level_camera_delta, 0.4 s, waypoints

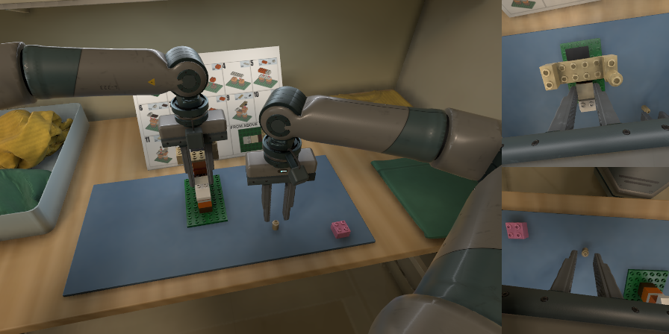R 53 525 427, 0 100 0, -100 0 -10, 31. L -118 486 500, -1 100 0, 98 1 21, 31. Camera 585, 0 67 74, 100 1 0

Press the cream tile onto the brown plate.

R500500500 L500512500500500500470
